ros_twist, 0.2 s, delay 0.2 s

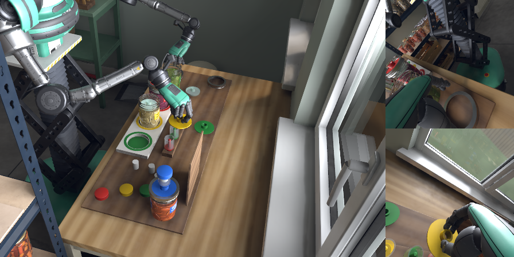R 571 -128 164, 6 -2 -100, 96 -26 6, 18, tips 15 31 124, 24 63 125, 7 63 125, -10 41 57, -22 41 51. L 407 361 57, 0 -1 -100, 50 86 0, 96, tips 15 12 123, 24 -106 124, 6 -106 125, -10 -40 66, -22 -39 60. Base. Camera 806 -1079 963, -14 74 -65, 97 25 7

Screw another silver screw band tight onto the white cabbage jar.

right_twist: {linear: {x: -0.182, y: 0.117, z: 0.032}, angular: {x: 0.00, y: 0.00, z: 0.00}}
right_gripper: {position: 0.003}
right_thumb: {thumb_x: 0.000, thumb_y: 0.000, thumb_z: 0.000}
right_index: {index_x: 0.000, index_y: 0.000, index_z: 0.000}
right_middle: {middle_x: 0.000, middle_y: 0.000, middle_z: 0.000}
right_ring: {ring_x: 0.000, ring_y: 0.000, ring_z: 0.000}
right_little: {little_x: 0.000, little_y: 0.000, little_z: 0.000}
left_twist: {linear: {x: 0.000, y: 0.000, z: 0.000}, angular: {x: 0.00, y: 0.00, z: 0.00}}
left_gripper: {position: 0.096}
left_thumb: {thumb_x: 0.000, thumb_y: 0.000, thumb_z: 0.000}
left_index: {index_x: 0.000, index_y: 0.000, index_z: 0.000}
left_middle: {middle_x: 0.000, middle_y: 0.000, middle_z: 0.000}
left_ring: {ring_x: 0.000, ring_y: 0.000, ring_z: 0.000}
left_little: {little_x: 0.000, little_y: 0.000, little_z: 0.000}
cmd_vel: {linear: {x: 0.000, y: 0.000}, angular: {z: 0.00}}
